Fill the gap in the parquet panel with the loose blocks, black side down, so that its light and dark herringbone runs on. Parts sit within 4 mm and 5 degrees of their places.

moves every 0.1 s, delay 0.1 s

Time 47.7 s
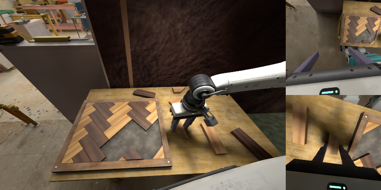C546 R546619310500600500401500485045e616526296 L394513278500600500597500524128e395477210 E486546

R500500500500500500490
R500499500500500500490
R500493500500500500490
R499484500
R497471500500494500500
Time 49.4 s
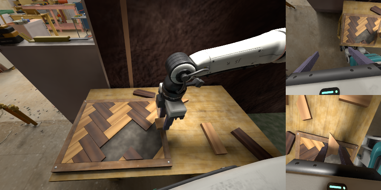C546 R524602307500600500523500403045e598517307 L394513278500600500597500524128e395477211 E486546

R481507498500459500500
R485513499500468501500
R491518499500479501500
R496517500500490500500
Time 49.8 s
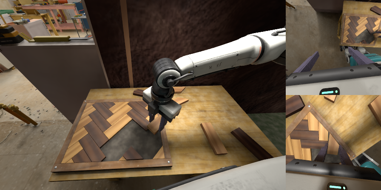C546 R517606307500600499570499428045e590520312 L394512278500600500597500524128e395477211 E486546

R499512500
R500507500
R500504500
R500502500
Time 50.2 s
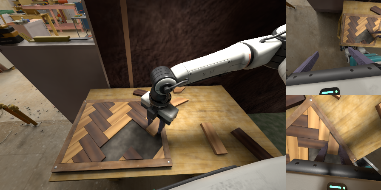C546 R516611307500600499573499432045e588523313 L394512278500600500597500524128e395477211 E486546

hold
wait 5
R500503500500499500500
R500506500e499500501
R501506501e499499500
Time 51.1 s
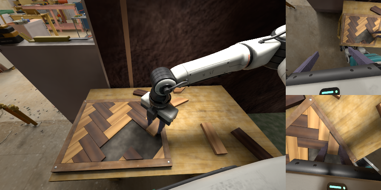C546 R516612307500600499574499432045e588523313 L394512278500600500597500524128e395477211 E486546

R501504502
R501504502
R501504502
R500504501
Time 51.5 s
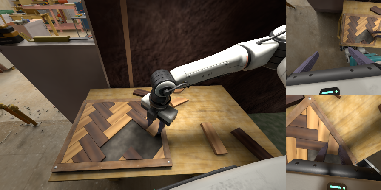C546 R517614307500600499574499433045e588523313 L394512278500600500597500524128e395477211 E486546

R500503501
hold
R500500500
hold
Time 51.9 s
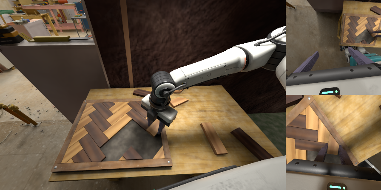C546 R517615308500600500574499433045e588524313 L394512278500600500597500524128e395477211 E486546

hold
R500500500500500500510
R500500500500500500508
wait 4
R500496500
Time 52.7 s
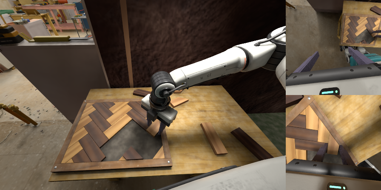C546 R517615308500600500574499433053e588524313 L394512278500600500597500524128e395477211 E486546

R500490500
R503481505500501500500
R509473514500504500500
R517475526500509500529
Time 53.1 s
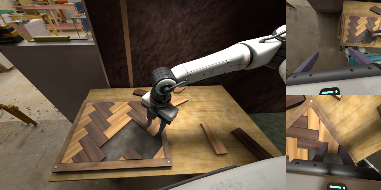C546 R517611309500600500574499432053e589522312 L394512278500600500597500524128e395477211 E486546

R525485536500512500500
R529494542500514500500
R530498544500515500500e517501491
R529499545500515500500
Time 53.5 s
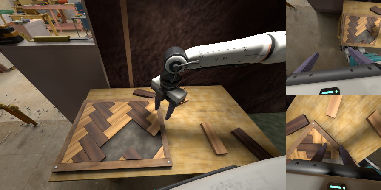C546 R527603323500600499561500421068e599521308 L394512278500600500597500524128e395477211 E486546

R529499545501514499500
R529500544501514499500
R529501544501515500500
R529502544501515500500
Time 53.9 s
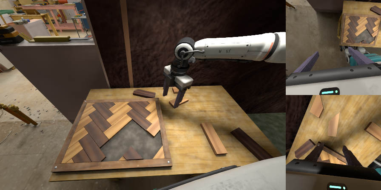C546 R540603343500600499542499409082e603523305 L394513278500600500597500524128e395477210 E486546

R529503544501514499500
R529504544501514499500
R528505544501514500500
R524508538501512500500
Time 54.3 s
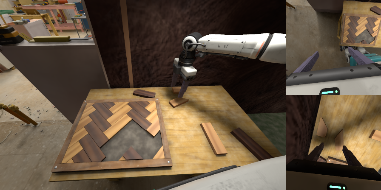C546 R553604362500600499521499402082e602525307 L394513278500600500597500524128e395477210 E486546

R519513529501510499500
R512514519501506499500
R505512509
R501509503501501500500
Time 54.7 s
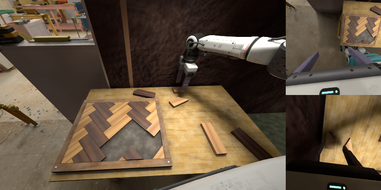C546 R562609375500600499506499400082e596529310 L394513278500600500597500524128e395477210 E486546

R499506501e498499501
R499503500
R499501500
hold
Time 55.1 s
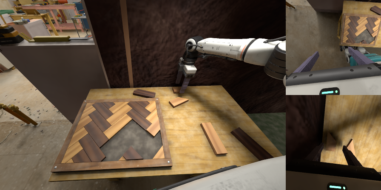C546 R562612376500600500505500400082e596529311 L394512278500600500597500524128e395477211 E486546

hold
R500505499
R499510499
R500513499
